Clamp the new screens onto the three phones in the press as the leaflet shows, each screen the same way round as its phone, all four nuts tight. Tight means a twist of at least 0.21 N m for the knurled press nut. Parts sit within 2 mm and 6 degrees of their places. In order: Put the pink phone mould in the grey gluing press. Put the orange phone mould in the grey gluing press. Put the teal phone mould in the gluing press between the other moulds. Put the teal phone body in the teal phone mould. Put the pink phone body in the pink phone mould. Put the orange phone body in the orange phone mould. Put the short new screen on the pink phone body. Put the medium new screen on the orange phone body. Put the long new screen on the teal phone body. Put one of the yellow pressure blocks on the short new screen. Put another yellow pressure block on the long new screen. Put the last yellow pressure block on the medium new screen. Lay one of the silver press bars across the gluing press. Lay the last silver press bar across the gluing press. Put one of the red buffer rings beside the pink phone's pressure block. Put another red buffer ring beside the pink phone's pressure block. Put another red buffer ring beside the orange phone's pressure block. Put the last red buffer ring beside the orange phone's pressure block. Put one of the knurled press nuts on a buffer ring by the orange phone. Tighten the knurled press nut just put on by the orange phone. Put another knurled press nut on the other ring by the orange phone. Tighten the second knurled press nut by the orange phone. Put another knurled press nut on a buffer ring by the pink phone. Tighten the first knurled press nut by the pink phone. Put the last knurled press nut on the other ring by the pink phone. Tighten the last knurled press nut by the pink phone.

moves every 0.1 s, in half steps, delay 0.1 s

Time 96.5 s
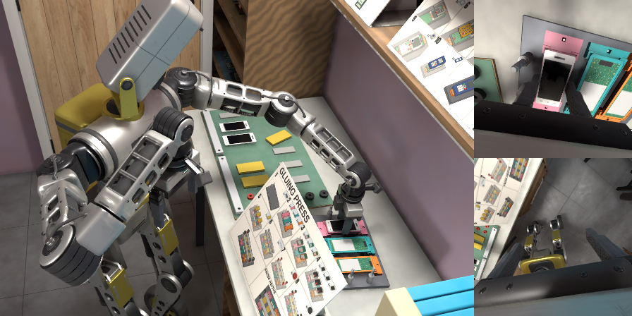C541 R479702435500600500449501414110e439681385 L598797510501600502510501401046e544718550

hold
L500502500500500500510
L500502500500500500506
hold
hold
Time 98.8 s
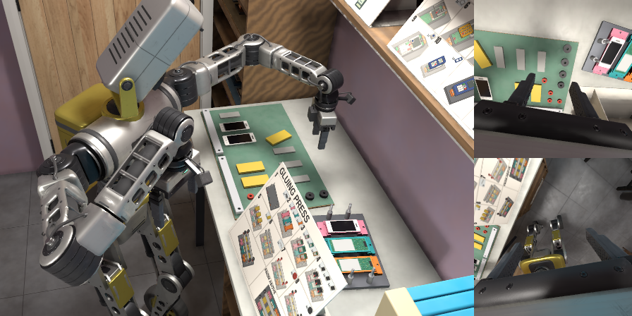C541 R479702435500600501449501414110e439681385 L576751560501600500513500401061e519700605

L453500606
L458500593499498502500
L467500575
L474502558e459514514
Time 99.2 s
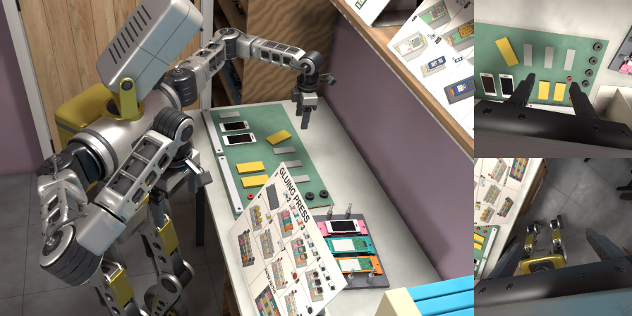C541 R479702435500600500449501414110e439681385 L565751583501600500514500401061e501703616

L486502531
L496500509
hold
hold
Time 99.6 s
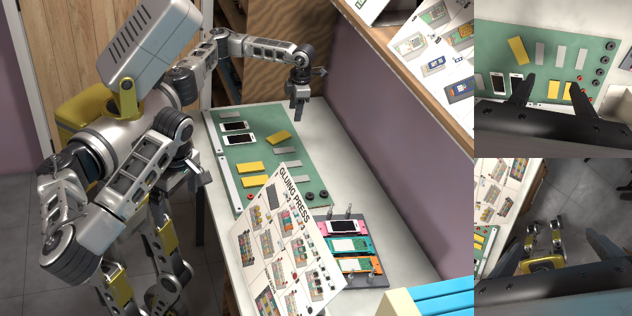C541 R479702435500600500449501414110e439681385 L562751591500600499514499401061e495704619

L500500500 B500500499
B500500494
B500500483
B500500471
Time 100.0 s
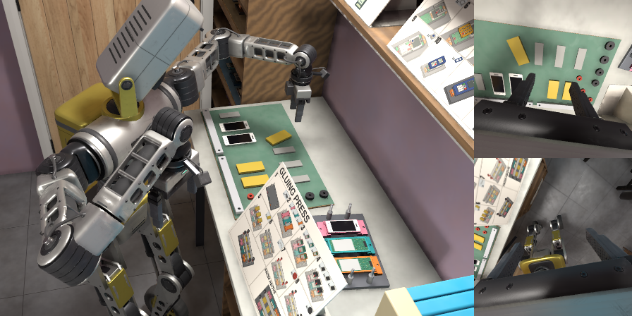C541 R478702435500600500448500415110e438681385 L563751589500600500513500401061e496704618

L501500498 B500500459
R498500499 L501500496 B500500449
B500500440
B500500433
